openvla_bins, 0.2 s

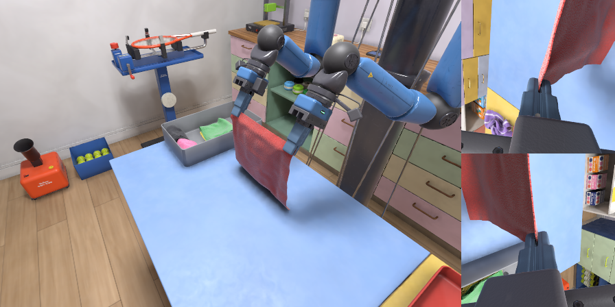R 21 -123 757, -41 88 23, -64 -10 -76, 2. L 146 -12 610, -43 87 26, 68 13 72, 2. Base. Camera 607, -3 -79 -62

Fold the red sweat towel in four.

117 134 123 131 130 125 0 117 133 123 131 130 125 1 128 128 128
